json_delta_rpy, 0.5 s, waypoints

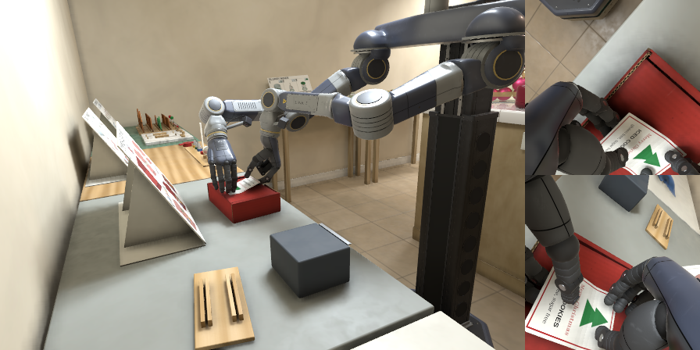R 630 -143 72, 1 0 -100, 11 99 1, 24, tips 15 28 124, 20 68 125, 5 66 125, -12 68 122, -28 70 109. L 559 -148 82, 77 -13 -63, 63 -6 78, 15, tips 15 -32 124, 23 -61 126, 7 -62 125, -10 -41 66, -22 -39 59. Base. Camera 892 770 397, -35 -89 -30, -92 39 -6

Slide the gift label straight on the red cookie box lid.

{"right": {"position": {"x": -1.0, "y": -2.0, "z": -7.2}, "rotation": {"roll": -0.2, "pitch": 0.3, "yaw": 0.0}, "grip": 0.39, "thumb": {"thumb_x": -1.0, "thumb_y": -9.5, "thumb_z": 1.8}, "index": {"index_x": 0.2, "index_y": 2.6, "index_z": 2.0}, "middle": {"middle_x": -1.1, "middle_y": 4.2, "middle_z": 1.9}, "ring": {"ring_x": -0.1, "ring_y": 0.1, "ring_z": 0.0}, "little": {"little_x": 0.1, "little_y": 0.8, "little_z": -0.3}}, "left": {"position": {"x": -7.0, "y": 0.1, "z": -1.7}, "rotation": {"roll": 0.2, "pitch": 0.2, "yaw": -0.1}, "grip": 0.20, "thumb": {"thumb_x": 0.0, "thumb_y": 0.2, "thumb_z": 0.0}, "index": {"index_x": 0.0, "index_y": -1.0, "index_z": 0.0}, "middle": {"middle_x": 0.2, "middle_y": -6.9, "middle_z": 2.4}, "ring": {"ring_x": 0.0, "ring_y": 0.7, "ring_z": -0.1}, "little": {"little_x": 0.0, "little_y": -0.1, "little_z": 0.2}}, "base": {"forward": 0.0, "left": -0.2, "turn_left": 0.0}}
